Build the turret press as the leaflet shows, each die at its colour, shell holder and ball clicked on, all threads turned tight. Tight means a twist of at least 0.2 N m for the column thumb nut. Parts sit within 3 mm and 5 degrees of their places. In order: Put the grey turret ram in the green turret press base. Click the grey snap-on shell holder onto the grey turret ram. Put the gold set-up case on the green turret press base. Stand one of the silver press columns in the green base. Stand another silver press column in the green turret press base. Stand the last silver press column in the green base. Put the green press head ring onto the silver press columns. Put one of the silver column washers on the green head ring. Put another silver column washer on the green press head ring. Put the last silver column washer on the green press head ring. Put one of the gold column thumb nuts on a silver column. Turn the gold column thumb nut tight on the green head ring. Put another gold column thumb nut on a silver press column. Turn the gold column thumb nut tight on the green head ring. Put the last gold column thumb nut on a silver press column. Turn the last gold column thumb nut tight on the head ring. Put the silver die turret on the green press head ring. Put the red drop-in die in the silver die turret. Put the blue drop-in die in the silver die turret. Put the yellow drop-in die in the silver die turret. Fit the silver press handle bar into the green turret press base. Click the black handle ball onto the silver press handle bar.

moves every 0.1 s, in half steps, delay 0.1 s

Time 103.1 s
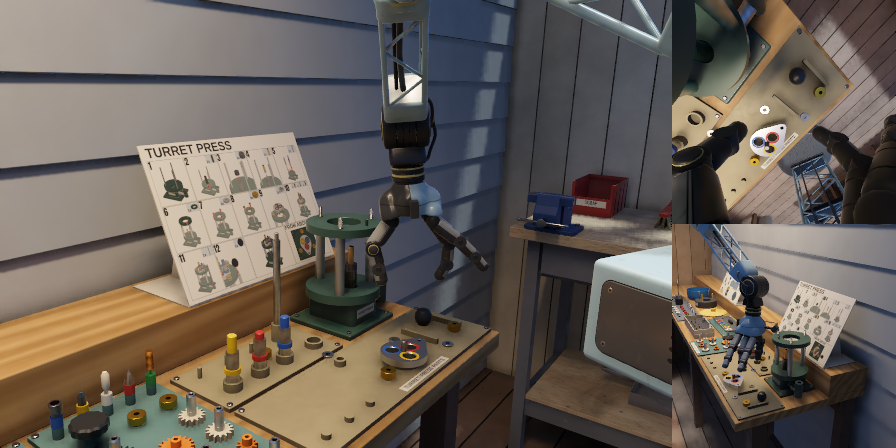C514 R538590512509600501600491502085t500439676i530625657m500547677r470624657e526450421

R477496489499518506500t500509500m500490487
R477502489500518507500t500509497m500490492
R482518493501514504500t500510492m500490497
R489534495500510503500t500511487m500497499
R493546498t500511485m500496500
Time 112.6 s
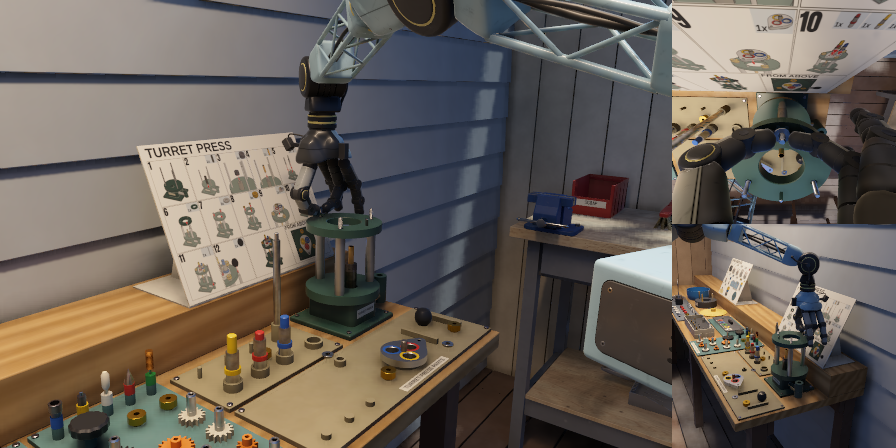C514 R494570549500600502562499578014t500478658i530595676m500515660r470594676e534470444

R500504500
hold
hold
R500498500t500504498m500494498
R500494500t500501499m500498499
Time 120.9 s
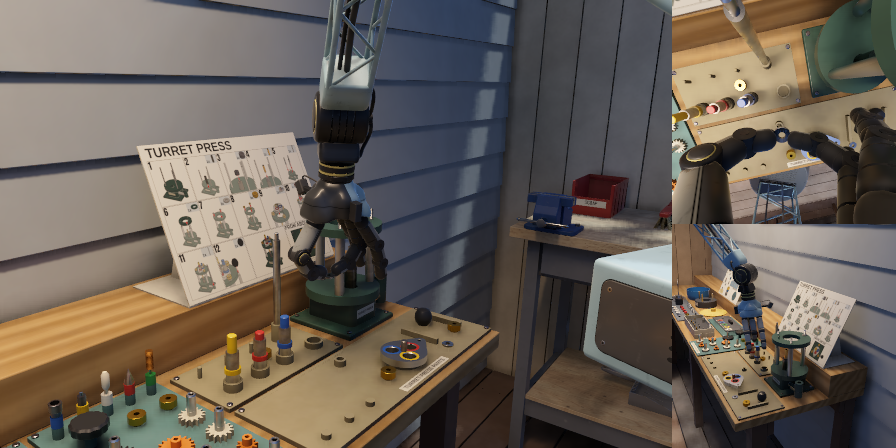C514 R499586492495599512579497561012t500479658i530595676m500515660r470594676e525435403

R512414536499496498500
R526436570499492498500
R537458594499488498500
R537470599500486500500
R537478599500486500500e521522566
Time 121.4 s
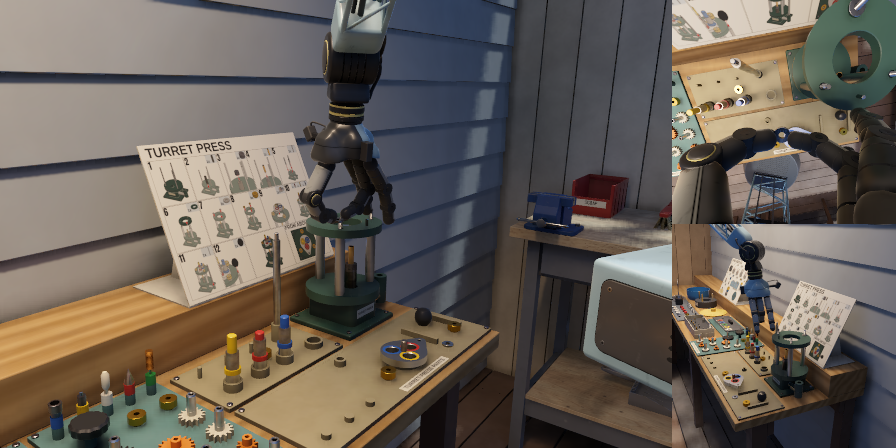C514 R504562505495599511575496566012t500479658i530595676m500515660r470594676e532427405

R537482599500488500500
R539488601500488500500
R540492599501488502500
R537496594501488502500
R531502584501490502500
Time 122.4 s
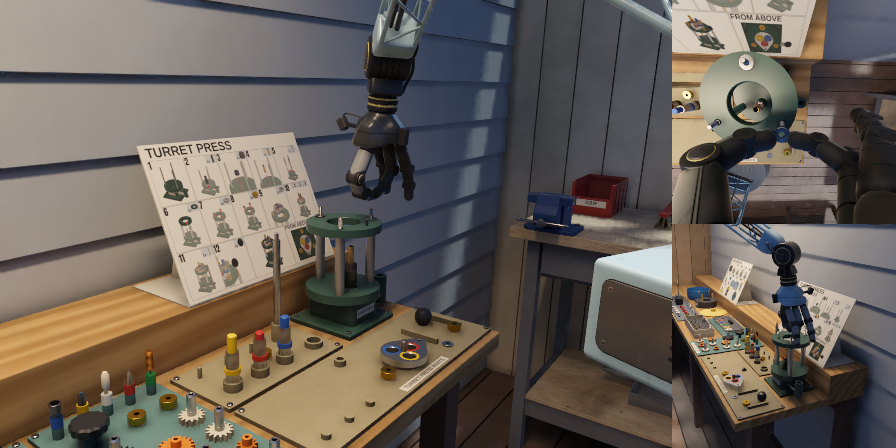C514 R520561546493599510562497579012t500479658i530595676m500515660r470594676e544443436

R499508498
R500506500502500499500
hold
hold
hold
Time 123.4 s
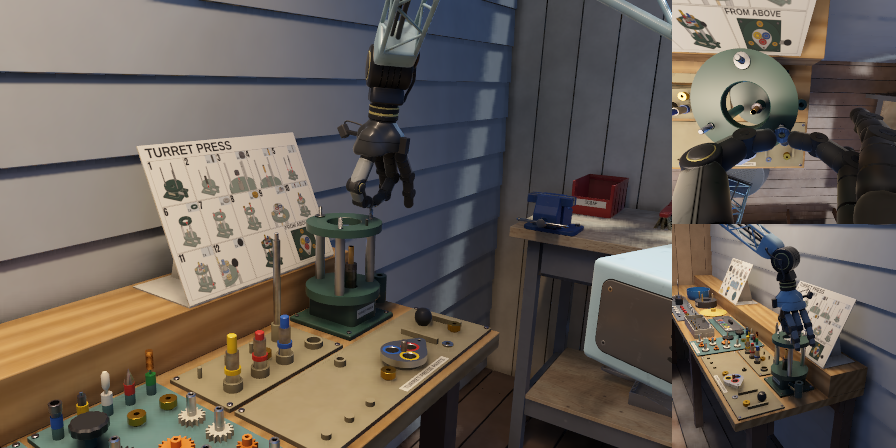C514 R520565546492599511562496579012t500479658i530595676m500515660r470594676e544444437

R502508499
R503504500
hold
hold
hold
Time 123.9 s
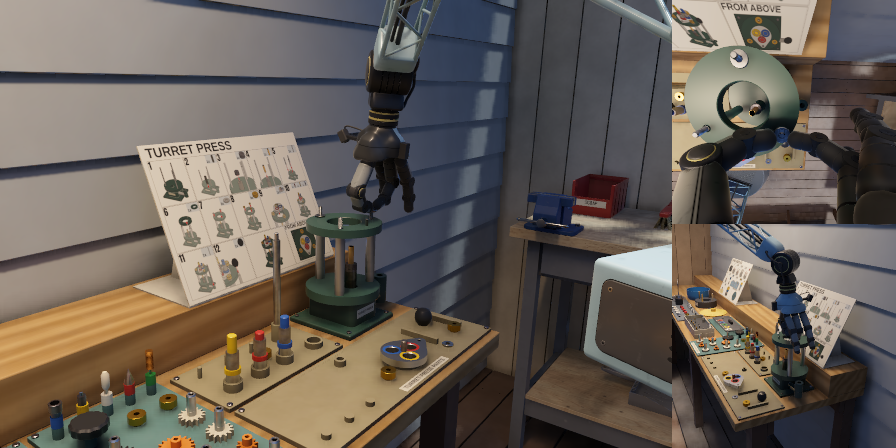C514 R520567546492599511562497579012t500479658i530595676m500515660r470594676e544445438

R500506500
R500514500
R500518500e492514503
R500516500
R500514500
R500510500
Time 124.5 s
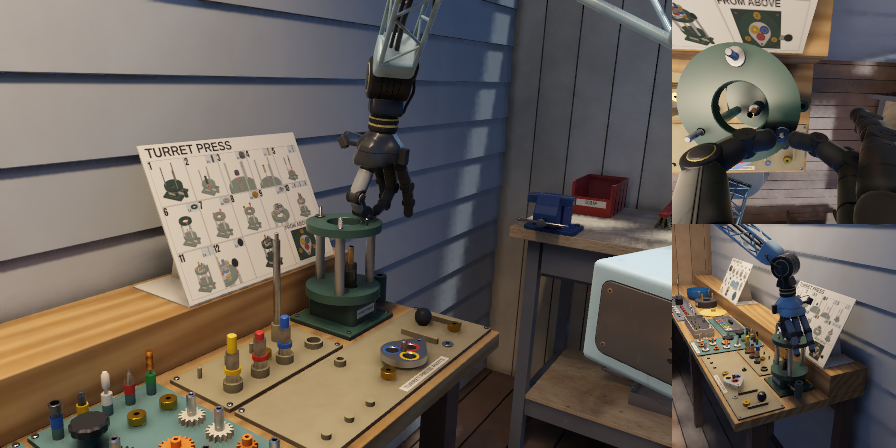C514 R520570546492599511562496579012t500479658i530595676m500515660r470594676e543447438

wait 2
R502500499t500503499m500496498
R502498499t500499500m500499500
R500496500m500501500
Rt500499500
R500496500t500498500i500502499m500503500r500502499
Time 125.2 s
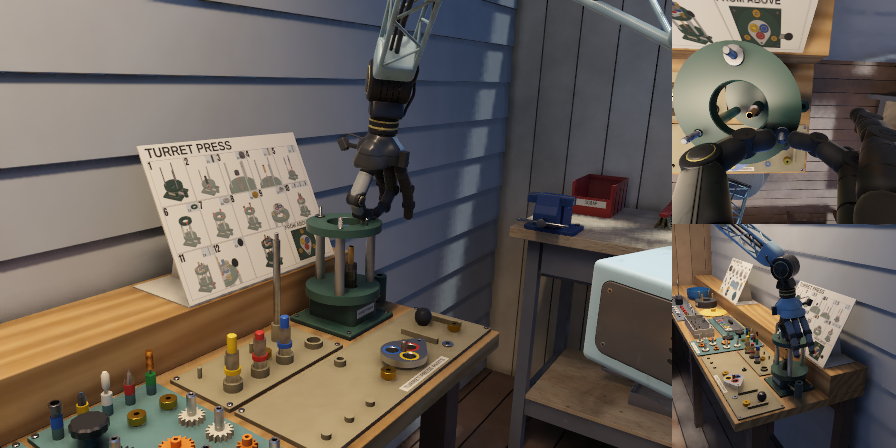C514 R520571546492599511562496579013t500478658i530595676m500514660r470594676e543448438

R500494500t500496500i500515492m500507500r500516492
R500478500t500493500i500522487m500510500r500520489
R500464500i500522485m500509500
R502458496500502500500t500496500i500515489r500516489
R505462494498508501500t500499500i500510492r500511492
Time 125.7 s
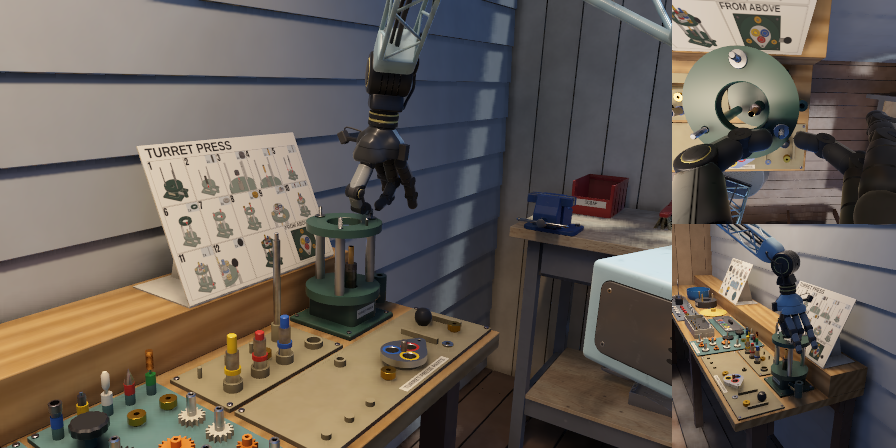C514 R520567546492599511562496578028t500473658i530614666m500524660r470612667e543445437

R513474483497522500500r500509493
R523490474498538497500i500503497
R532502462498556497500r500502498
R540510453496570498500i500501499
R548520447496580498500r500501499e459502458
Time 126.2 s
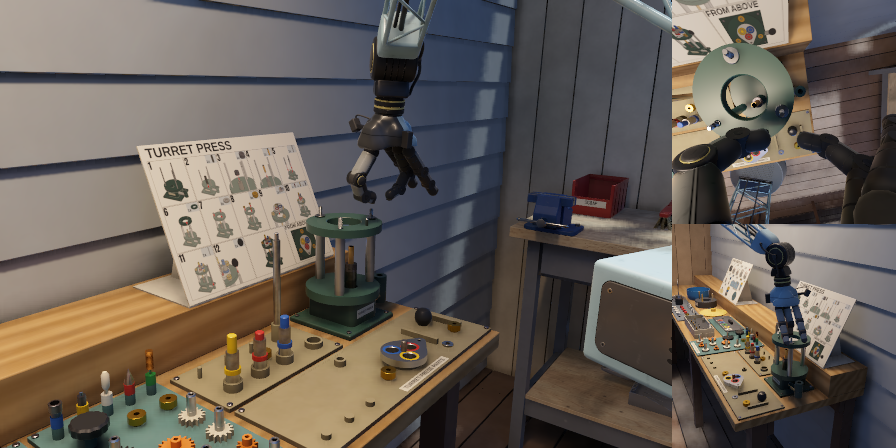C514 R525562540496599511581497558031t500472658i530624658m500526660r470624658e541440431

R549526445495582496500r500503497e455512461
R548534443493584498500e459518468
R549538445493584498500r500503497e465520476
R553546447494584499500r500503497e467524482
R552552445494582502500e471526487
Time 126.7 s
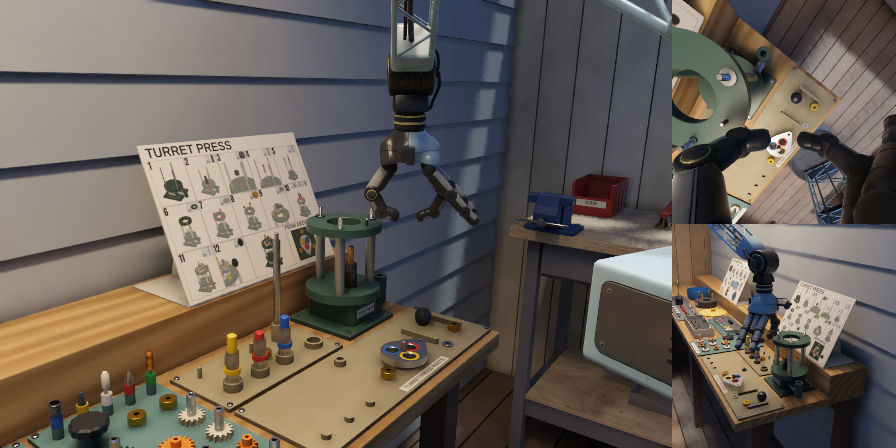C514 R538569525503600506599498485031t500472658i530625657m500526660r470623659e531442421

R550562443494582502500
R550570446494580502500
R545584453494574502500
R539592459497564502500
R531592468498548501500
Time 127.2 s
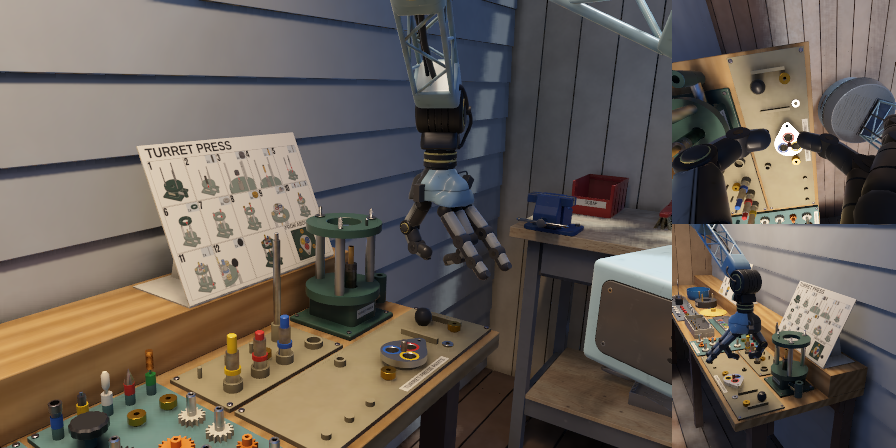C514 R551587511503600499562497422031t500472658i530625657m500526660r470622659e525451421

R522586476498532501500e489552525
R512572486498516501500
R504558495500506500500
R502536499500502500500
R502520499
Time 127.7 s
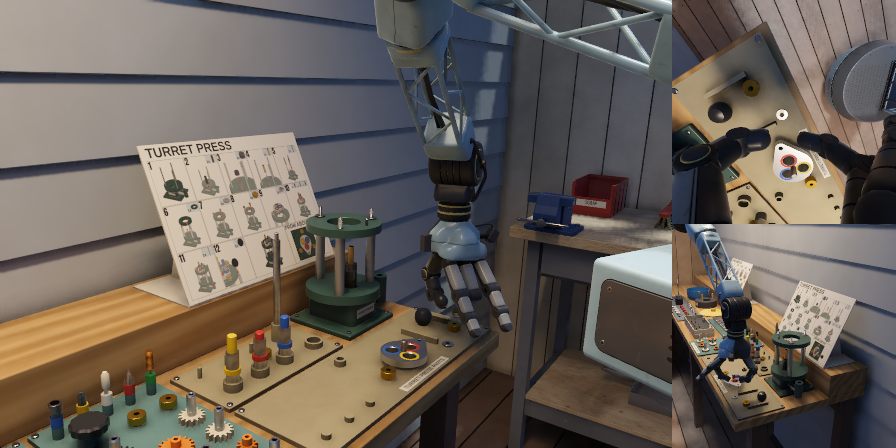C514 R556608505501600497538496408031t500472658i530624657m500526660r470622659e523462427

R500510500
R500506500
R500504500
hold
hold
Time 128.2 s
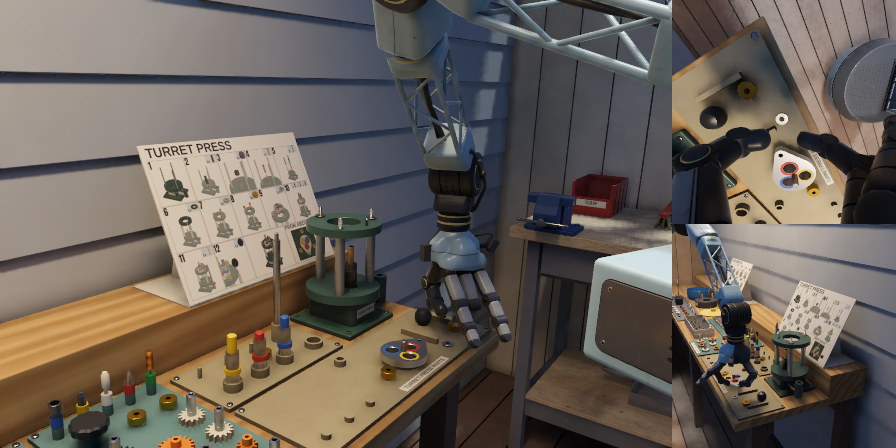C514 R556612505501600496538496408031t500472658i530624657m500526660r470622659e523465429

hold
R503514500
R503530500
R503540500
R500542500e495532511
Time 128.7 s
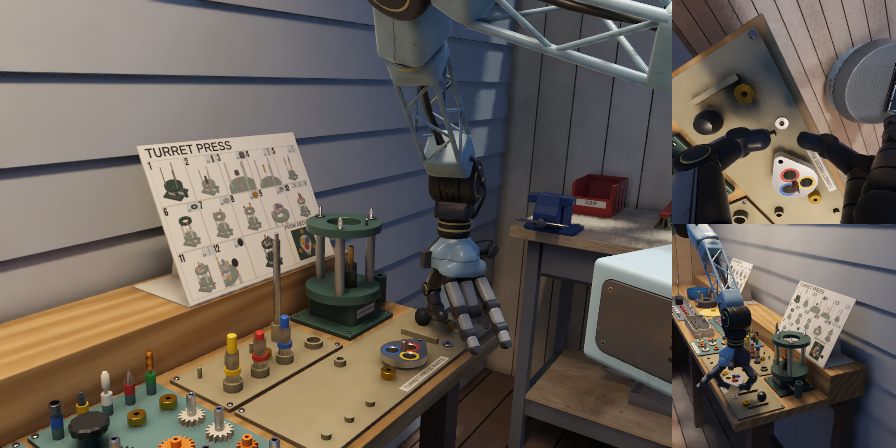C514 R556616505501600496538496408031t500472658i530624657m500526660r470622659e523467430

R500538500
R500528500
R501518502
R500510500
hold
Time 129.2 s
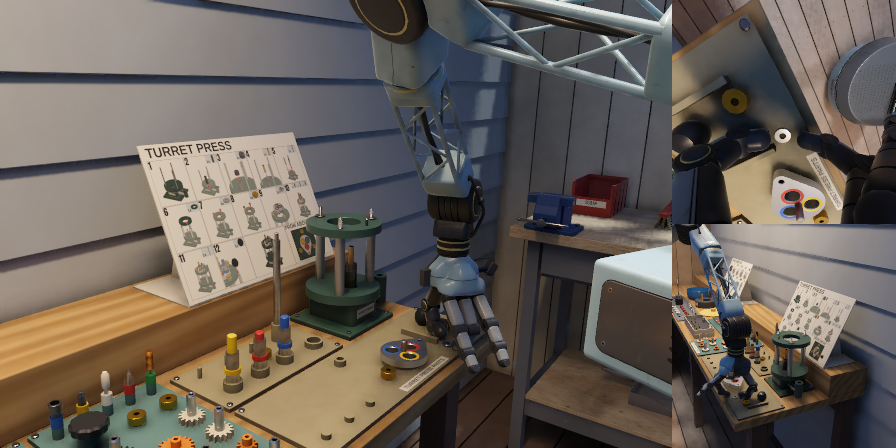C514 R556624506501600496538496408031t500472658i530624657m500526660r470622659e523473433

hold
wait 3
Rt500503500m500496499r500503498
Rt500505500m500494499
Rm500495500
Rm500495500
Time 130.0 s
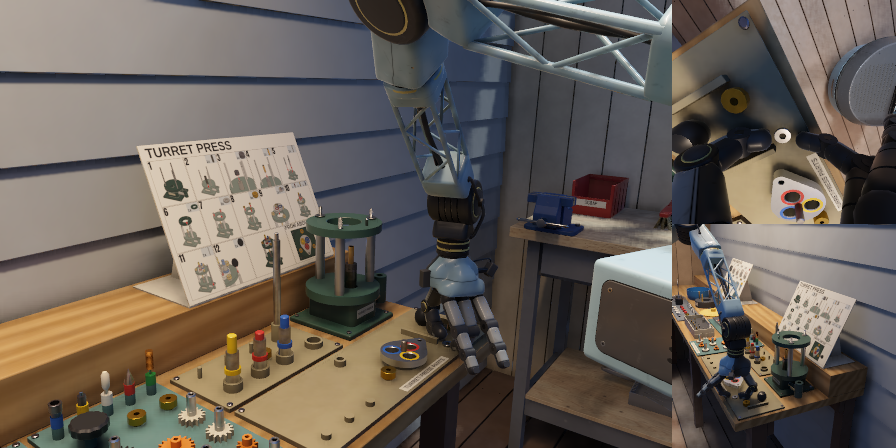C514 R556624505501600497538497408027t500474658i530624657m500524660r470623658e523473433

Rt500503500m500495500
Rm500495500
Rt500503500m500495500
Rt500504500m500495500
Rt500504500m500495500
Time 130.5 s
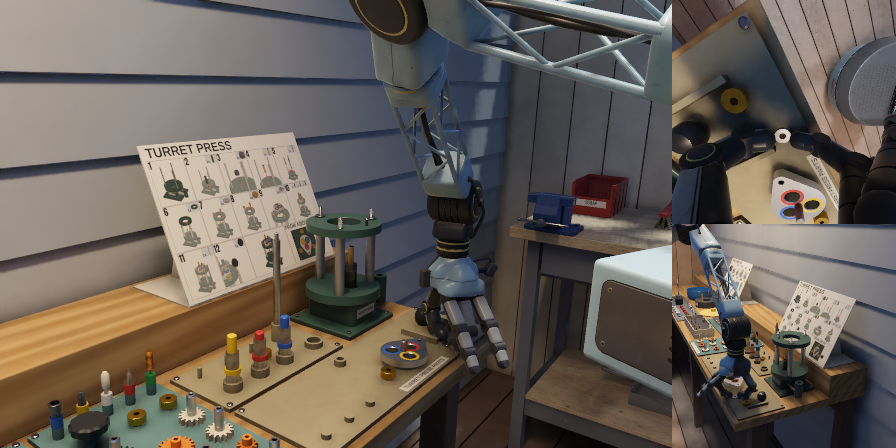C514 R556624505501600497538497408014t500478658i530624657m500516660r470625657e523473433

Rt500500499m500498499
Rt500502498i500496503m500495497r500496503
Rt500503497i500493506m500492495r500493506
R500498500t500504498i500493506r500492506
R500492500t500506498i500492506m500491496r500492506
R500486500i500492506m500492496r500492506
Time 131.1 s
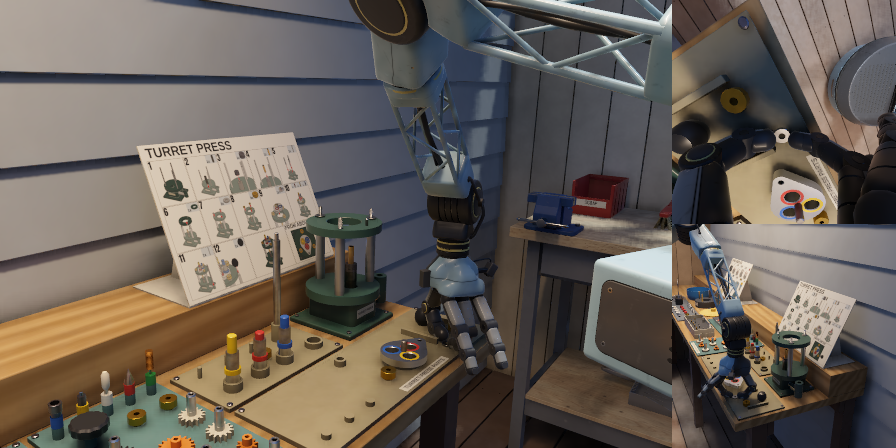C514 R556624505501600497538496408014t500478658i530619661m500515660r470619662e523473433

R500482500i500492506r500492505
R500482500i500492505r500492505
R501482502i500492505r500492505
R501474502i500492505r500492505
R501462502i500492505r500492504
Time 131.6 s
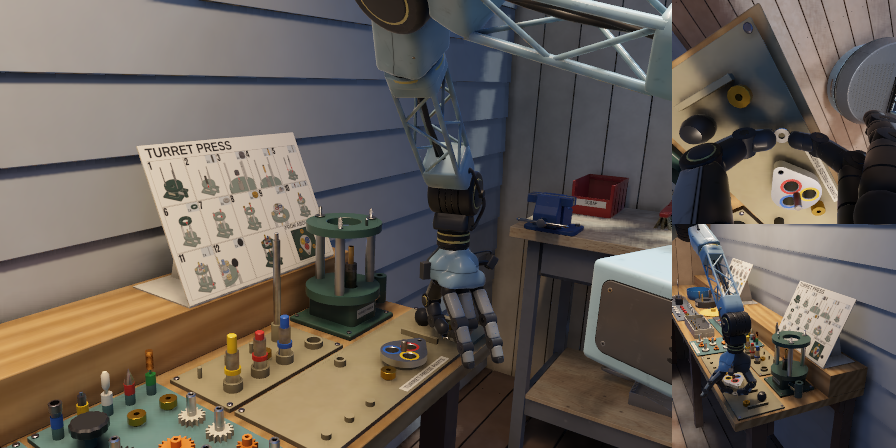C514 R556619505501600497538497408013t500478659i530607670m500515660r470607669e523470432

R500444500i500491504r500492504
R497424500i500494503r500493504e498456470
R488408504499496498500e495452462
R476398508499492498500i500497501r500497502e498448460
R462398513499490498500e501450460
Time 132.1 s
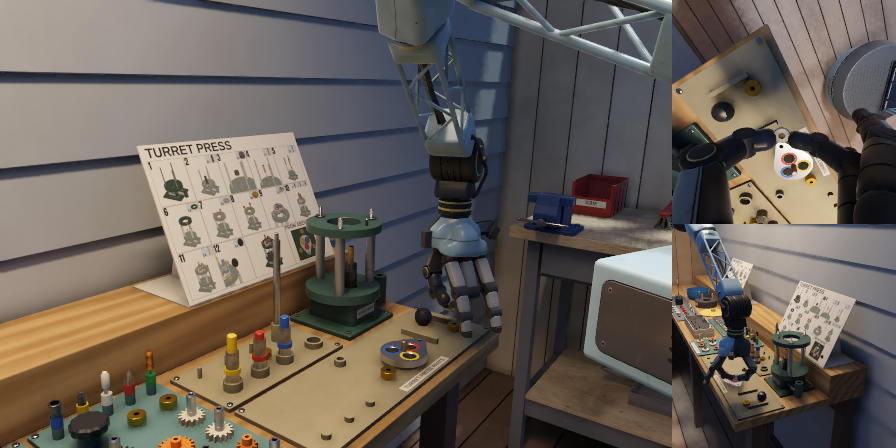C514 R555603506501600497539497408013t500478659i530597675m500515660r470597675e523459425

R449402518500486500500e499458461
R437410522500482500500e498468467
R427416526499480498500e496478474
R421426528497478500500e496486481
R415432530498476501500e496494488
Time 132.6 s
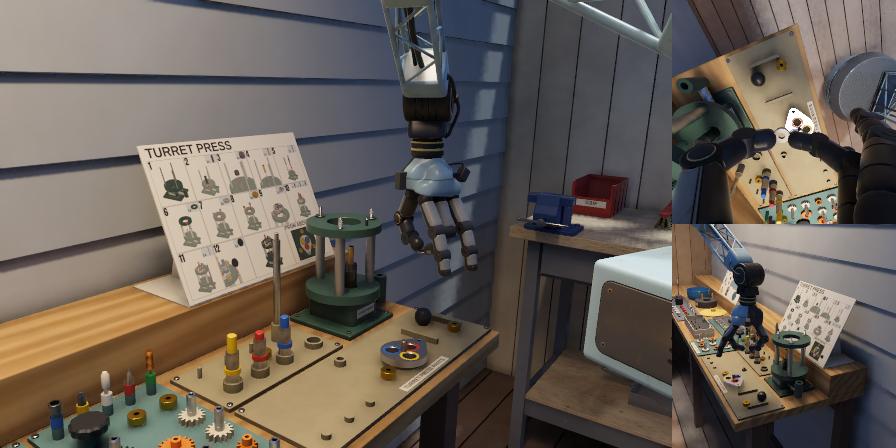C514 R541577511502600497551496414013t500478659i530594676m500515660r470595676e522448415

R411442530500474500500e495502494
R406448531500472500500
R404458531500474500500
R409468532498474501500
R424484525500478503500
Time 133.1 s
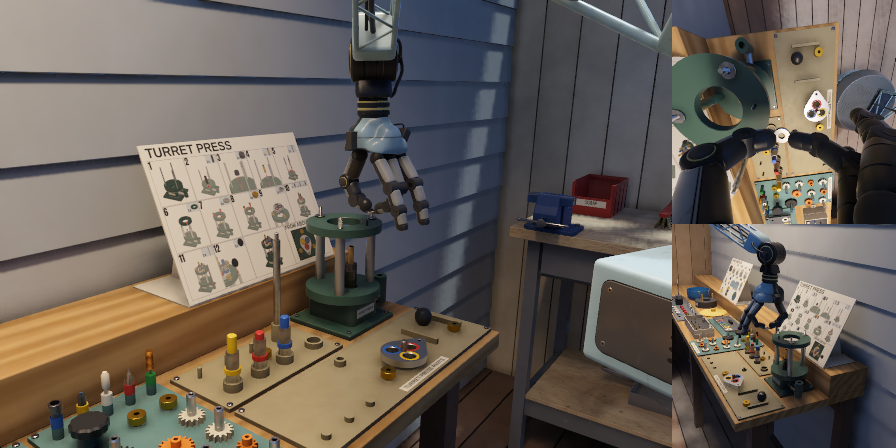C514 R517561519503600497570496429013t500478659i530594676m500515660r470595676e521449414

R447502519501484502500
R471514511501492502500
R486516505
R497514502
R502510499
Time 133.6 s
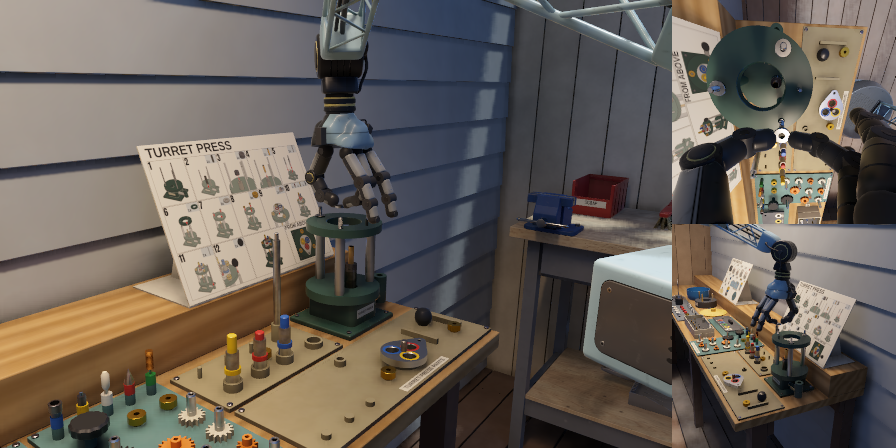C514 R504561524504600497579496438013t500478659i530594676m500515660r470595676e520455418

R502506499
R500504500
hold
hold
hold
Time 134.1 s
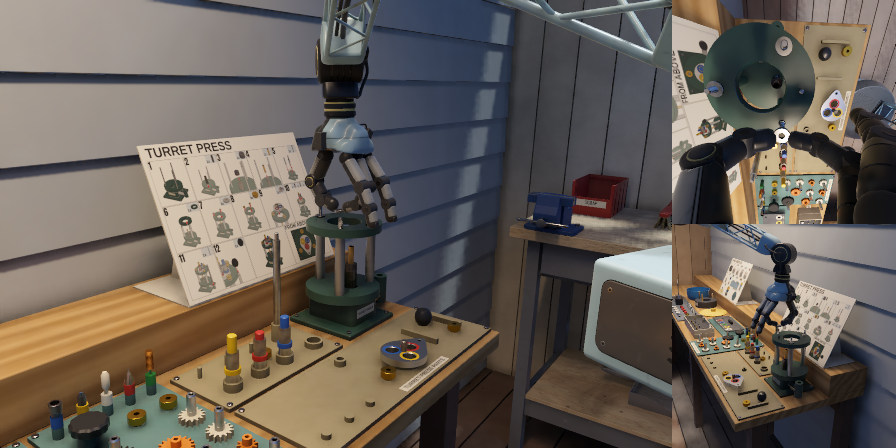C514 R504563524503600497578496438013t500478659i530594676m500515660r470595676e520455418

R502506499505500504500
R503512498508500507500
R502514496506498505500
R502512499
R500512500
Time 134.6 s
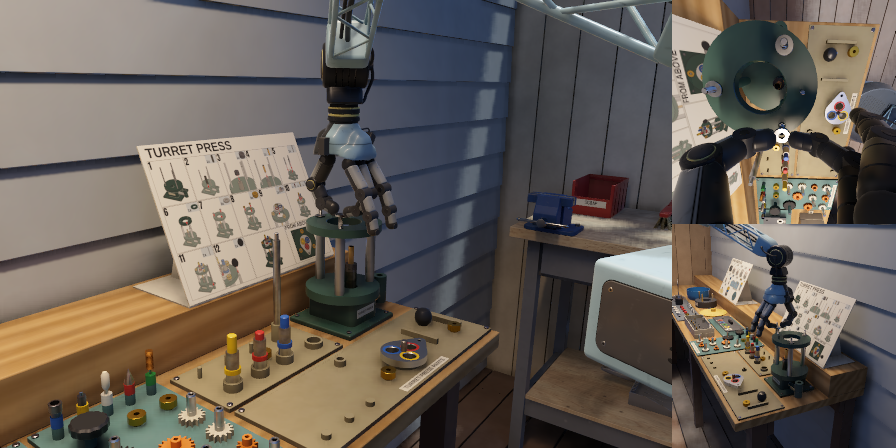C514 R504566523500600501579501439013t500478659i530594676m500515660r470595676e520453417

R500508500
R500504500
hold
hold
hold
R501506502
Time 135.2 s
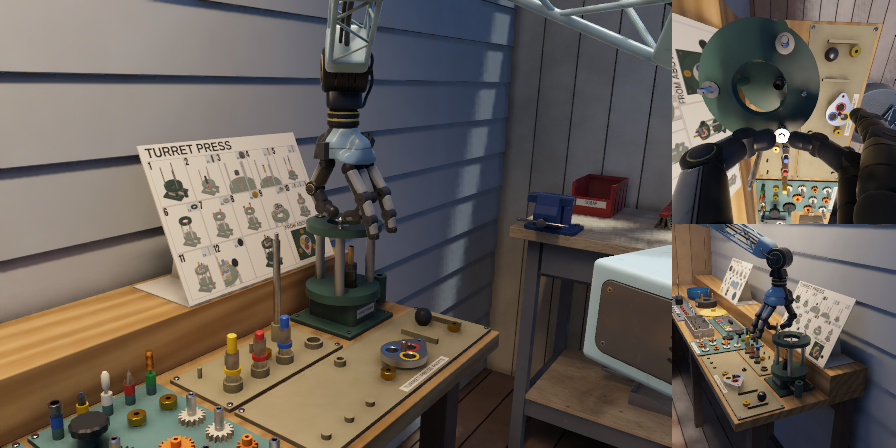C514 R504567523500600502579501439013t500478659i530594676m500515660r470595676e520454417

R501514502e493514500
R500518500
R499516498
R502512499t500506496m500493497
R503510500
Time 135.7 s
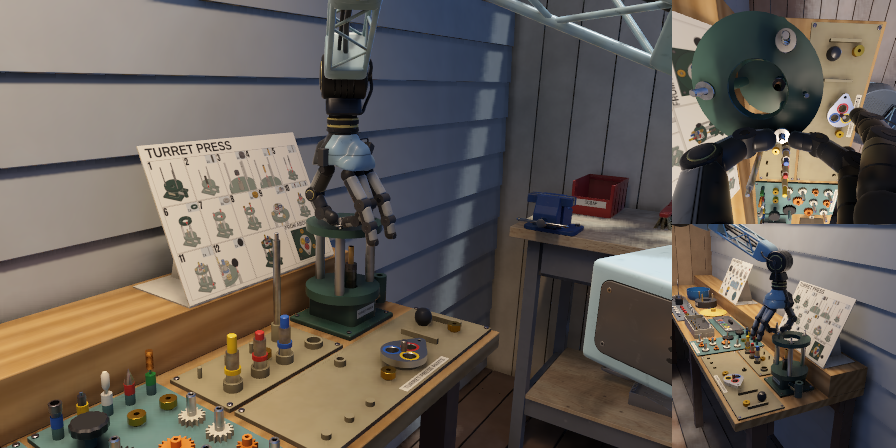C514 R504571523500600501579501439013t500478659i530594676m500515660r470595676e519457417

hold
hold
R500498500t500504498m500494498
R500496500t500501499m500498499
R500496500t500499500m500501500
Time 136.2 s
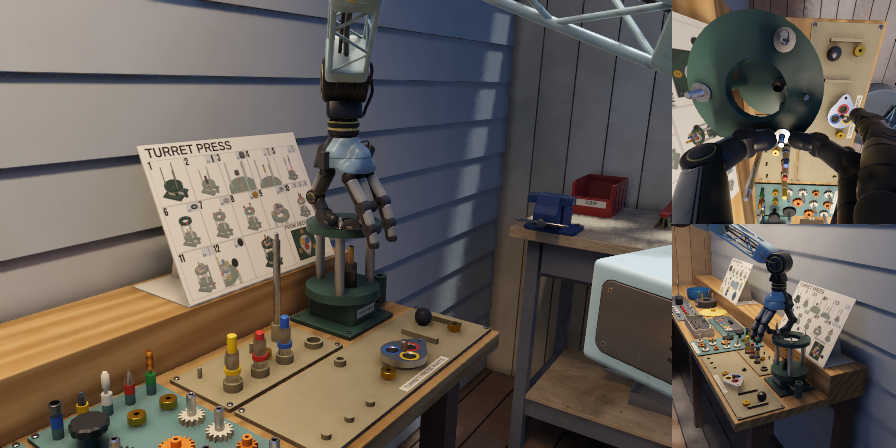C514 R504572524500600502579501439013t500479658i530594676m500515661r470595676e519457417

R500496500
Rt500498500m500502500
R500496500t500497500i500511494m500505500r500511494
R502486499t500494500i500517491m500508500r500517491
R502474499t500494500i500522487m500508500r500517490
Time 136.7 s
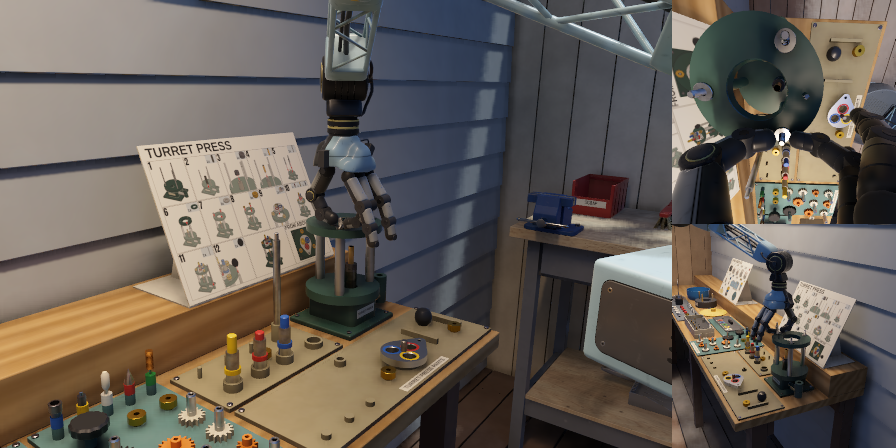C514 R504571524500600502579501439016t500477658i530596675m500517660r470597676e519457417

R500466500t500497500i500518488r500516489
R500464500i500514490r500513490
R500476500r500511491
Ri500505496
hold
